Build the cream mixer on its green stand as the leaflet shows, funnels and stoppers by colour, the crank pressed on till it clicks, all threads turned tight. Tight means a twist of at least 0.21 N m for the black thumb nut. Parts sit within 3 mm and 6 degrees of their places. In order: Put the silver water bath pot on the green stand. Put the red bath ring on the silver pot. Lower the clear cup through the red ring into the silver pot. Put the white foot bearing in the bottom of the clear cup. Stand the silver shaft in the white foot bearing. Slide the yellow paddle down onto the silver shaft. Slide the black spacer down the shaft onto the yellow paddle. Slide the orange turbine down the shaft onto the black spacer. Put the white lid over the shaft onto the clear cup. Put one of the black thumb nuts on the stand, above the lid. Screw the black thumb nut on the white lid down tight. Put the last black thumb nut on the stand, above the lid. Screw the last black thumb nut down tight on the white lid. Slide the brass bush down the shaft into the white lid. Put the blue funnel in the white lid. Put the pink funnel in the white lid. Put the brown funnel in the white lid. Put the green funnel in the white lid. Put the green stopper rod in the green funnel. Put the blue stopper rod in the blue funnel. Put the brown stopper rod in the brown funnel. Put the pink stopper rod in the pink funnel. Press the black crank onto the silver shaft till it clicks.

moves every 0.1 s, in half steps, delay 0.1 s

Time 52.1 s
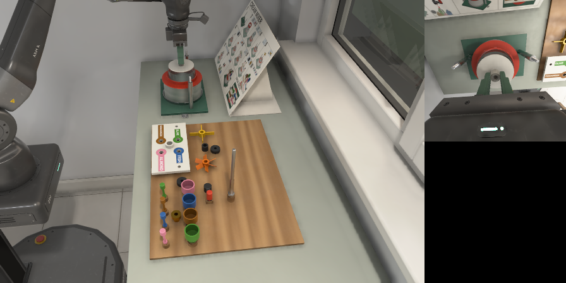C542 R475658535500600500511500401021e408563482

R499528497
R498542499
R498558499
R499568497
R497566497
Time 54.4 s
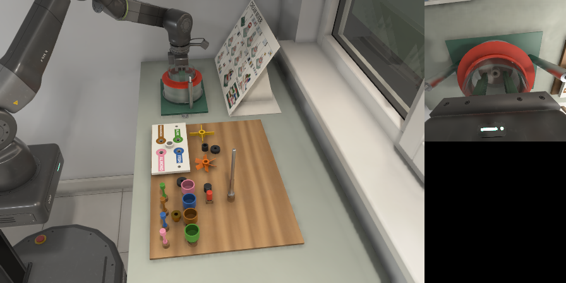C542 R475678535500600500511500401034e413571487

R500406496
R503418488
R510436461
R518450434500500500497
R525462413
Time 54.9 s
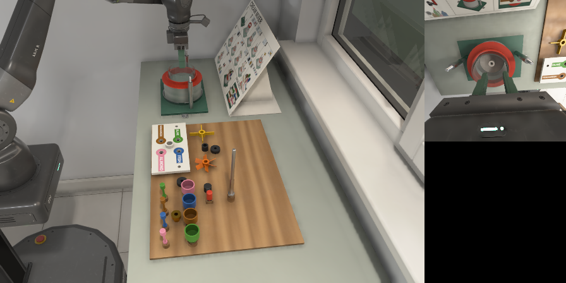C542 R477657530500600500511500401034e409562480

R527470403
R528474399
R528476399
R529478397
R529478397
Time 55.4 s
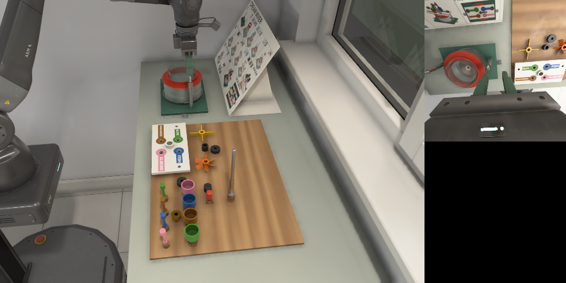C542 R485650504500600501511500401031e409554466

R529480397
R529480397
R529482397
R527482397
R527482397
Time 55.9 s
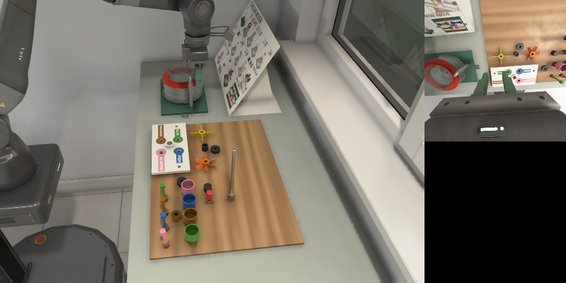C542 R493645477500600501511501401031e411550453

R529482397
R531482398
R529484397
R528484399
R528482399
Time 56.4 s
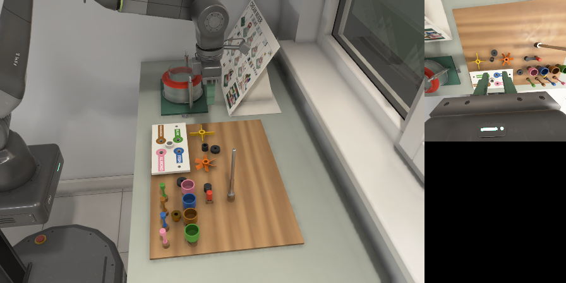C542 R502641449500600501511501401031e415549442

R529482397
R529484397
R528486399
R527484401
R528486405
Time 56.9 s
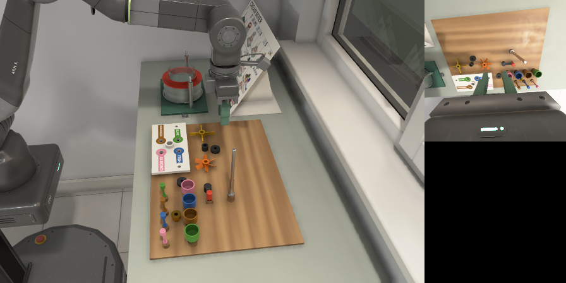C542 R511636419500600501511501401031e422552429

R525492413
R516500440
R507506466
R501504487
R499500497
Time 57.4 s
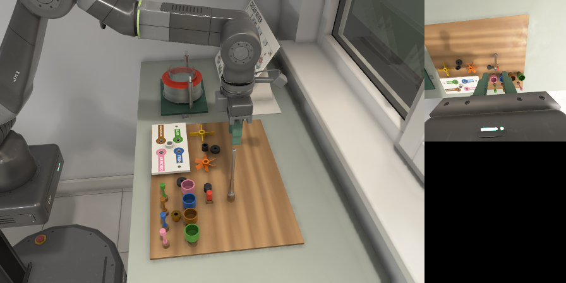C542 R515636405500600500511500401031e426555423

hold
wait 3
R498498504
R498498506
hold
hold
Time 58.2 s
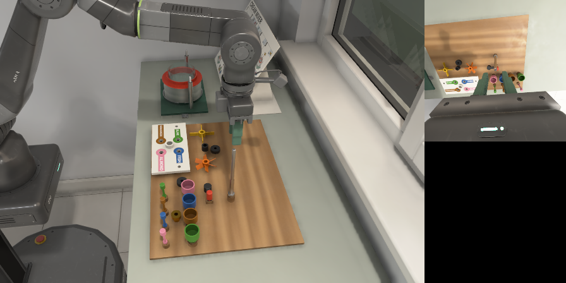C542 R515636406500600500511500401031e426555423

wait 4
R498512499
R498526499
R496548498
R496562498
R498566499
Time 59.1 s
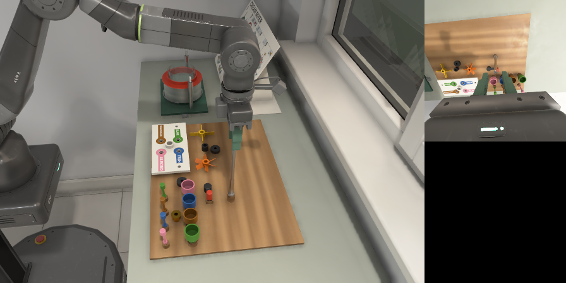C542 R515642406500600500511500401031e428556423

R498558499
R497542501
R497526501
hold
R498502499
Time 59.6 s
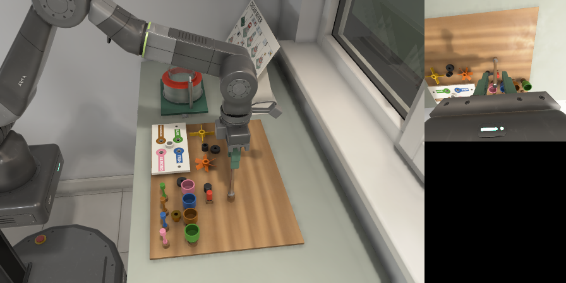C542 R515656405500600500511500401031e432560423

hold
R497498501500500500469
hold
hold
hold
hold
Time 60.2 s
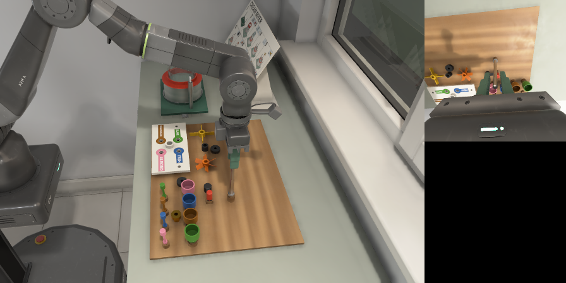C542 R515656405500600500511500401012e432560423

hold
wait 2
R498490499
R497478501
R497454503
R495436511
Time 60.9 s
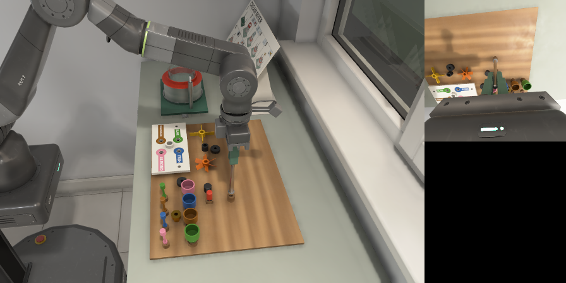C542 R515653405500600500511500401008e431559423

R487430536
R479436563
R473442582
R471450592
R470456596
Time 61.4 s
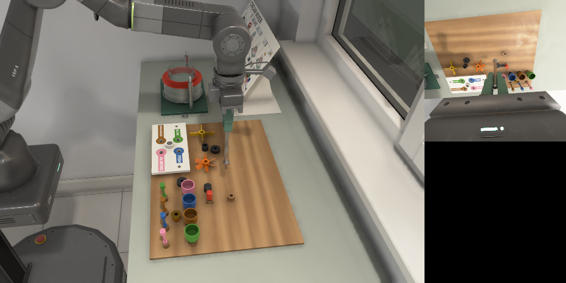C542 R511637420500600500511500401008e423553428

R470460596
R470462596
R467466597
R467466597
R469468597
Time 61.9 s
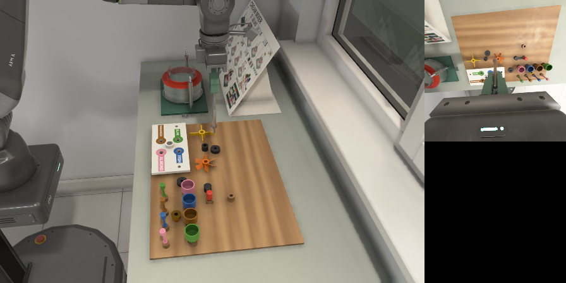C542 R503627446500600500511500401008e413547437

R469470597
R469472597
R469474597
R468476599
R466480599
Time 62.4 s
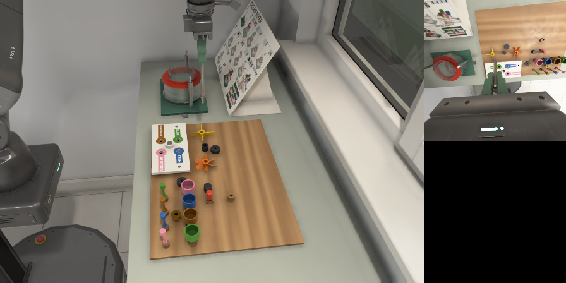C542 R495620472500600500511500401008e407545446

R466482599
R468486599
R467490601
R467496601
R468500599
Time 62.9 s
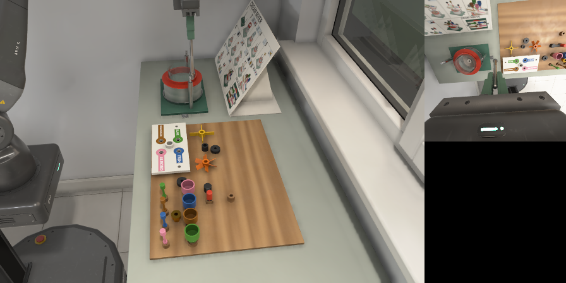C542 R486617500500600500511500401008e404547457

R467510597
R468520595
R469534591
R474548585
R477566566
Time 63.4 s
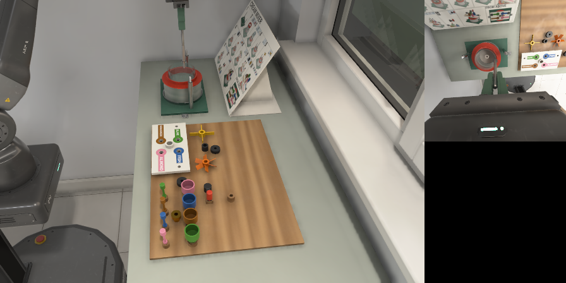C542 R478623526500600500511500401008e403553470

R484574545
R490564524
R495544507
R496522498
hold
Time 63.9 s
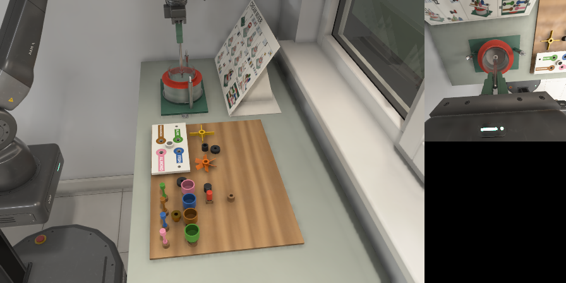C542 R475639535500600500511500401008e405558478

hold
R498496499
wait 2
R500496496
hold
R498496495
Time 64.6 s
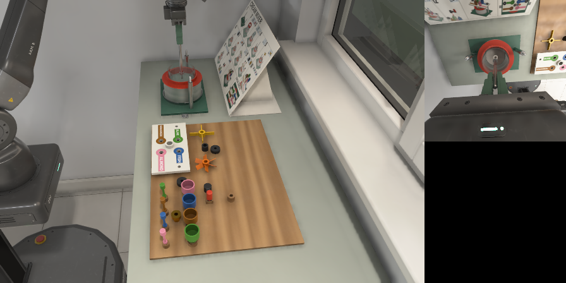C542 R475639535500600500511500401008e405558478

hold
hold
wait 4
R499508497
R499518497
R498526499
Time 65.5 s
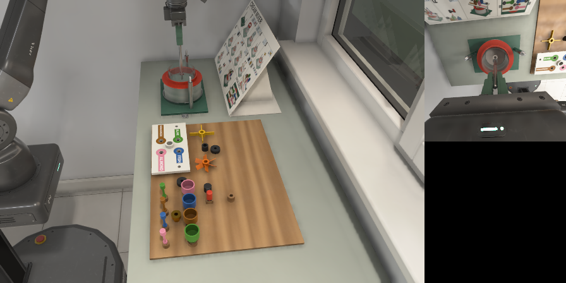C542 R475641535500600500511500401008e405558478

R496528498501500498500
R497526497
R497522497
R499520497
R499520497
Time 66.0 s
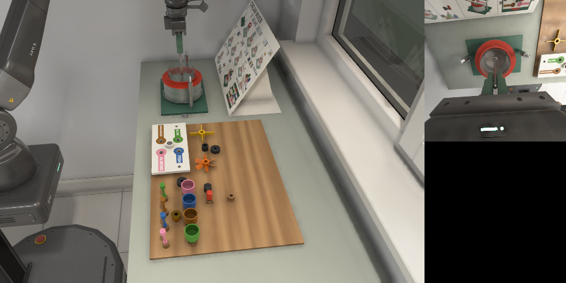C542 R475648535501600500511500401008e406559479

R499518497
R498516499
hold
R497500497
hold
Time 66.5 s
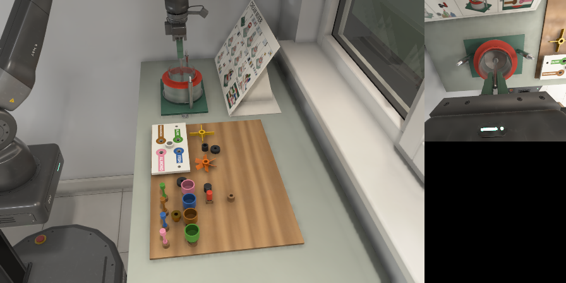C542 R475652535501600500511500401008e407561480

hold
R498498499502500501526
hold
R499498497500500500500
hold
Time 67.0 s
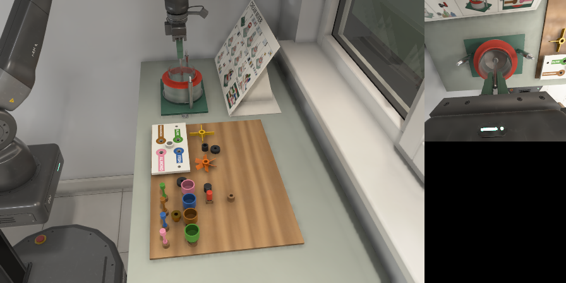C542 R475652535501600501511501401008e407561480

hold
hold
hold
hold
R498480499
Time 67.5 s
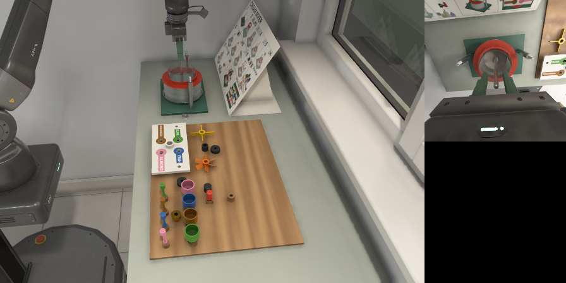C542 R475652535501600501511501401034e407561480

R498460499
R497436497
R498424495
R505434483
R511460468499500502486
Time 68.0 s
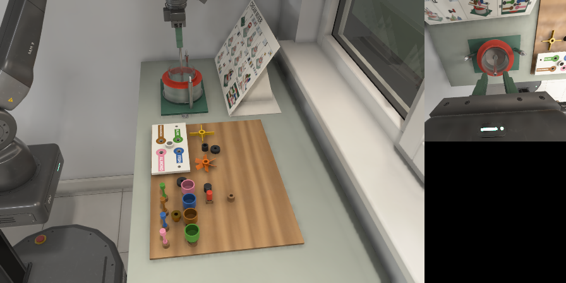C542 R475638534501600501511501401034e405558478

R522490442500500504500
R530512421500500506500
R533526408499500508500
R533534408498500510500
R533540408498500510500
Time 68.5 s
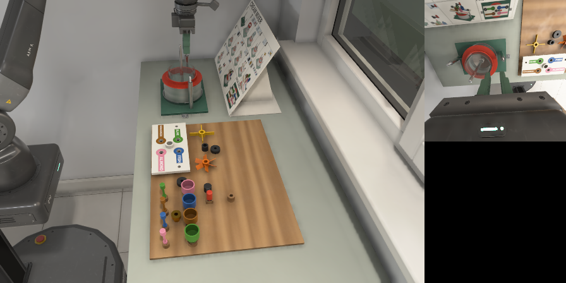C542 R483640516495600500511501401020e408555470

R533544410498500510500
R532546411498500510500
R531548413498500510500
R530554415498500510500
R529560419499500508500
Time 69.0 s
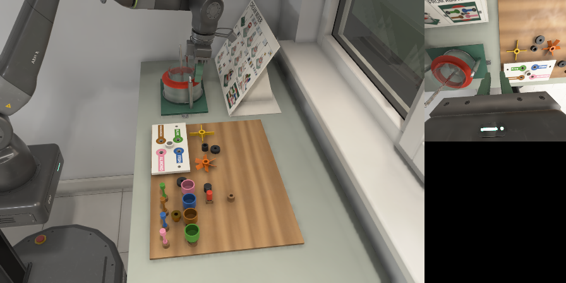C542 R492653493485599499511501401020e419559463

R527566424500500506500
R523572432498500506500
R520578446
R514576460499500502500
R507558477
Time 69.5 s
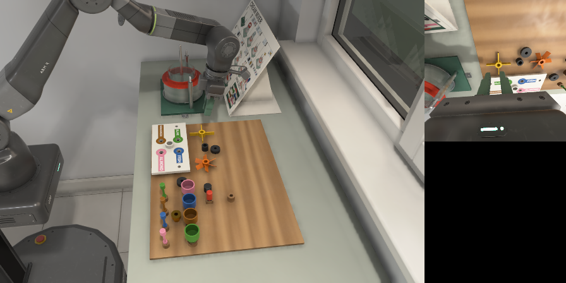C542 R499672476480598498511500401020e431567458

R503536488
R500514496
R498502499
hold
hold
hold
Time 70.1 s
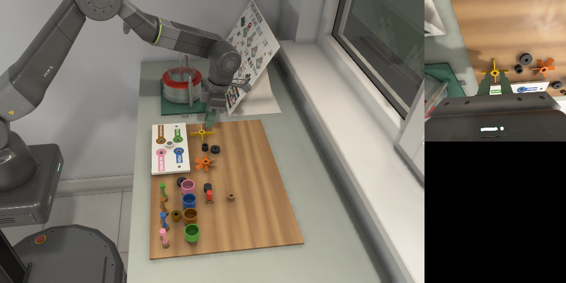C542 R499679473479598498511500401020e435571458

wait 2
R498512499500502500500
R498526499500504500500
R498540499500506500500
R498544499500506500500
R498538499
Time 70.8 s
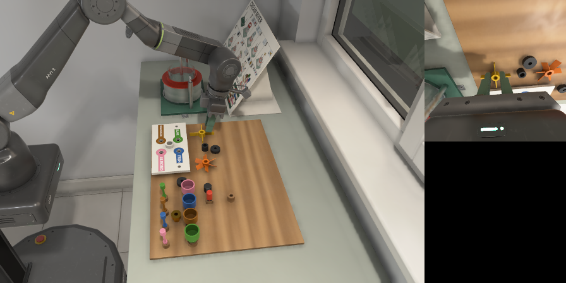C542 R499686474479598498508500400020e437574459

R498528499
R499514497
hold
hold
R498498499500500500480
hold
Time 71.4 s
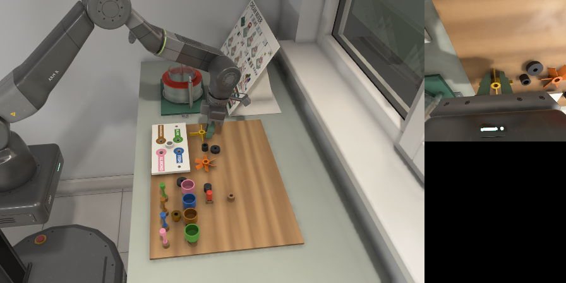C542 R500691474479598498507500400020e439577460

hold
hold
hold
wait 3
R498490499
R498478499
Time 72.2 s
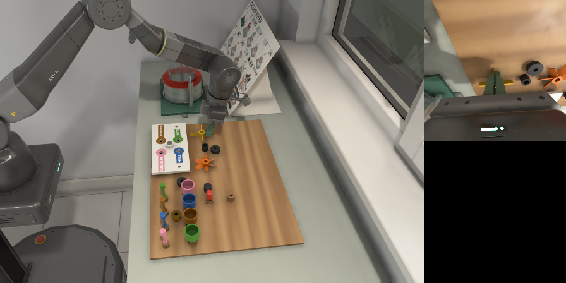C542 R500691474479598498507500400001e439577460

R497456501
R496434505500502500500
R491414518500510500500
R485400533500522500500
R480400550500536500500
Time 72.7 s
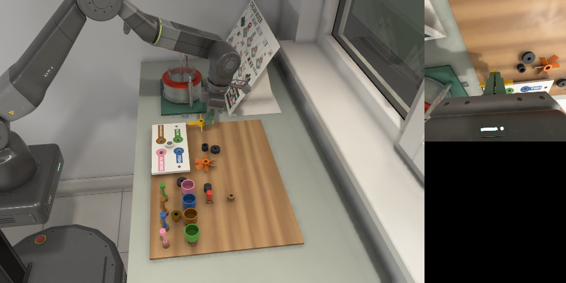C542 R499678475479598499504500400001e434570459

R475406561500548500500
R472416569502560501500
R471424570502568501500
R471434570500570500500
R472442569500572500500
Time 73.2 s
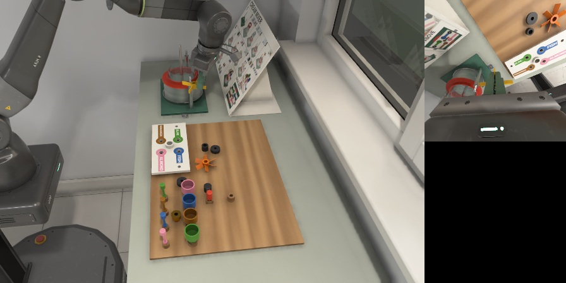C542 R493654492481598509458500409001e422560460

R472446569502572501500
R474450569502572501500
R473450571500572500500
R472452573500570500500
R472456569501560498500
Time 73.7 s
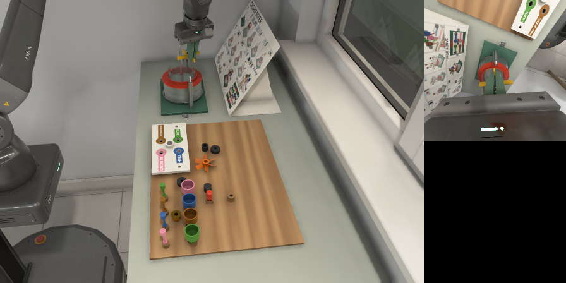C542 R486640511490598518411500455001e411553462

R476464559503548499500
R482482540502528501500
R490498520500512500500
R498504506
R498500499
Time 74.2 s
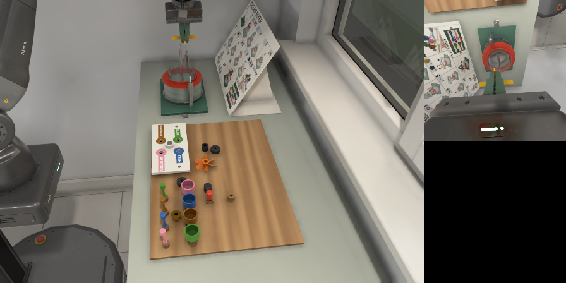C542 R480633525498598520401500489001e405551466

hold
hold
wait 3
R489504506
R481512516
R476518521
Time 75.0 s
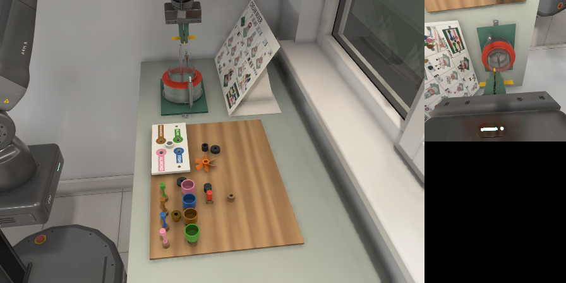C542 R479634526498598520401500489001e405551466

R478522517
R485524509
R495526502
R499532497
R499538497
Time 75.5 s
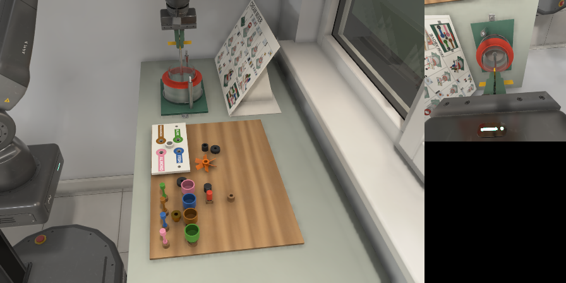C542 R476641530498598520401500489001e404552469

R499550497
R499562497
R499574497
R497576497
R497564497
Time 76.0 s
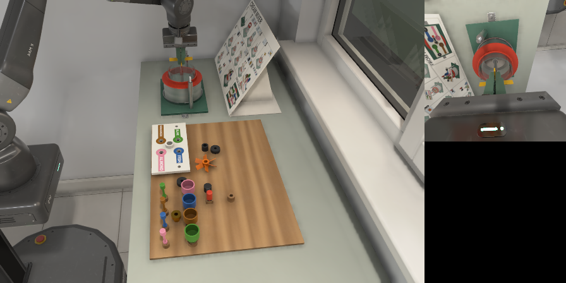C542 R476658530498598520401500489001e408556472

R499548497
R499538497
R498534499
R498528499
R498524499
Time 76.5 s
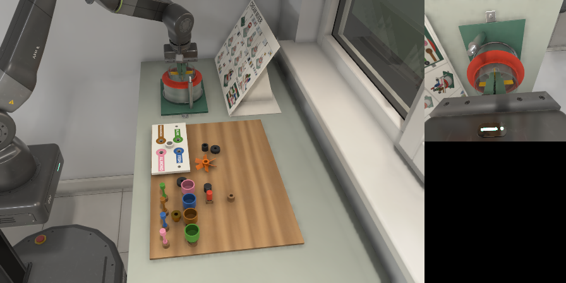C542 R476671530498598520401500489001e411561476

R499512497
hold
hold
hold
R498498499500500500510
R498498499500500500507
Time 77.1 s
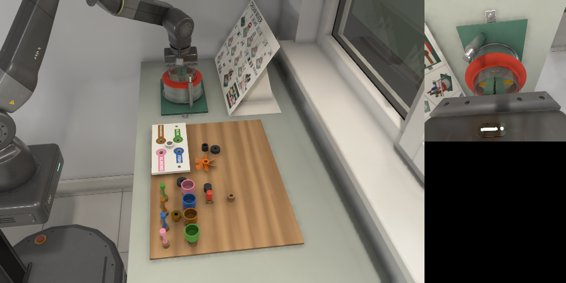C542 R476673530498598520401500489001e412562477

hold
hold
hold
hold
hold
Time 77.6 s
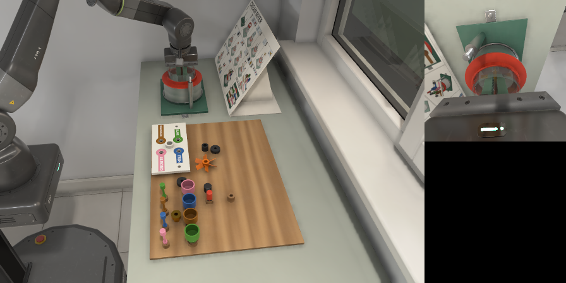C542 R476673530498598520401500489007e413562477

hold
R499474497
R497444497
R497416497
R499402497
R498394499
R499394497
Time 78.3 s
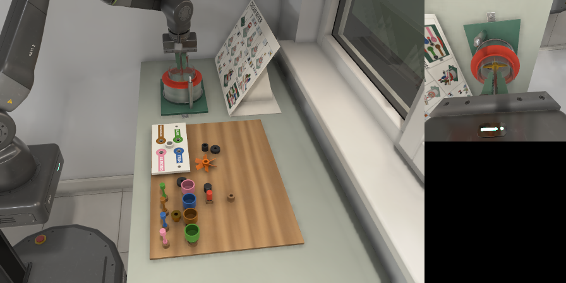C542 R476658530498598520401500489007e408556472

R499410493
R502432486502498501500
R510466465502492501500
R518496440504486502531
R522520418506480500500
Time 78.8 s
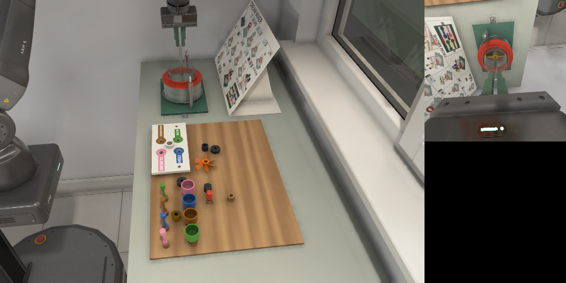C542 R477637526498598521401500487007e404551466

R524530408508474501500
R524534404507470503500
R526536405507468503500
R524536404507466503500
R524536404507464503500
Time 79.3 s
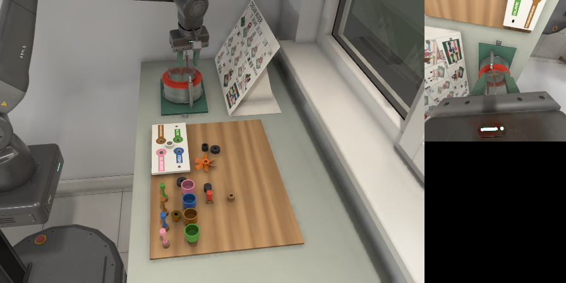C542 R484645503490596526407500463038e411551457

R524538404507464503500
R523542406507466505500
R523546408507468505500
R523552412507470505500
R522558414505474504500
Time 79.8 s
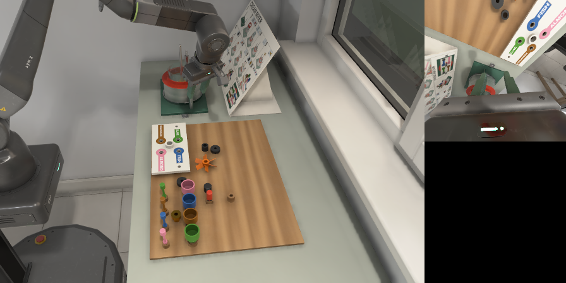C542 R491657478477593528423500436038e423556448

R520562420503476503500
R517566431503482503500
R514568445501488503500
R508554464
R503534482
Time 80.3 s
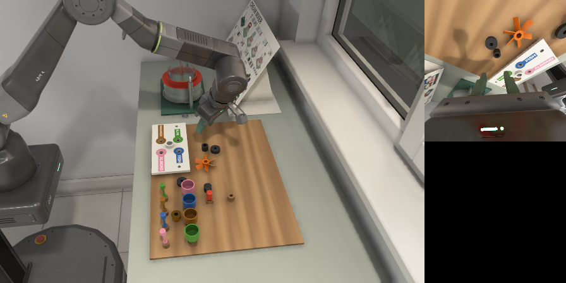C542 R496674458469591526437500423038e437568442

R500514494
hold
hold
hold
hold
hold
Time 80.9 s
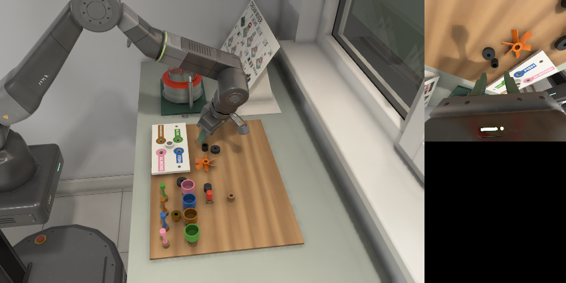C542 R497679456469591526437500422038e440570441

R497500501
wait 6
R498510499
R498524499
R498538499
R498542499
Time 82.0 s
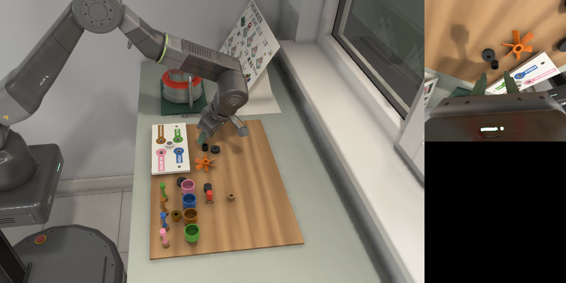C542 R497682456469591526437500422038e441571441

R498538499
R498526499
R498512499
hold
hold
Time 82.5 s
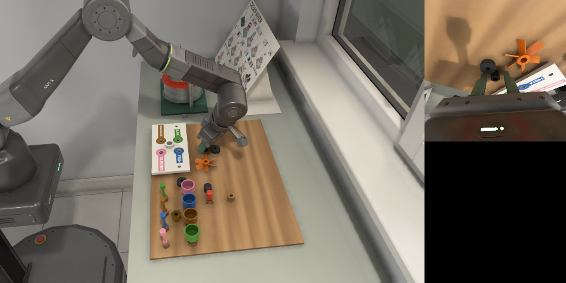C542 R497690456469591526437500422038e444576442

R498498499500500500462
hold
hold
hold
hold
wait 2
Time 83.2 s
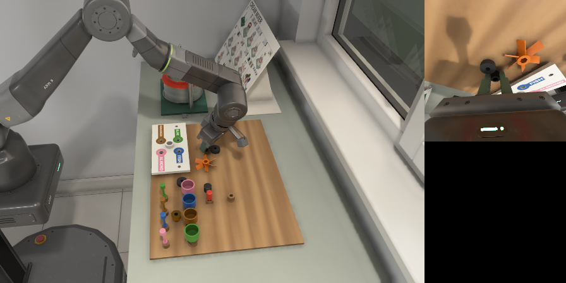C542 R497690456469591526437500422019e444576442

hold
R497490501
R497478501
R498454504
R495434511
R492420531500502500500
R485418552
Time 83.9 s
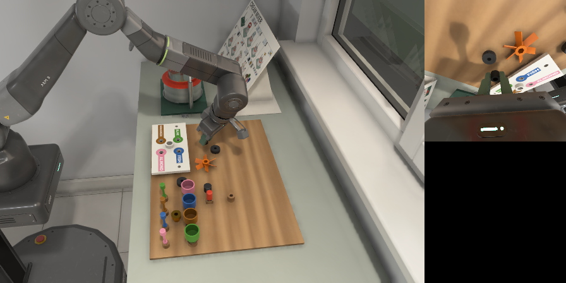C542 R497681457469591526437500422019e440571442

R481422568500506500500
R480430576500508500500
R478434582502508501500
R479438584502508501500
R478442586500510500500
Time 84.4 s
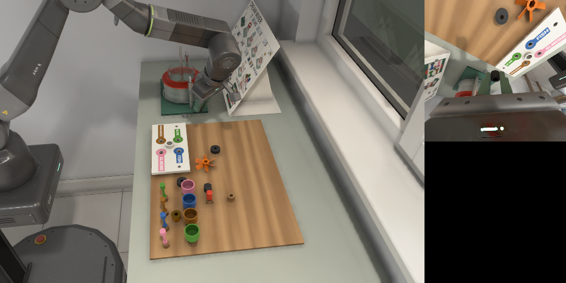C542 R492662475470591527433500426019e429561448

R478444586500512500500
R477444588502512501500
R477446588502512501500
R477450588500510500500
R476448590501510498500
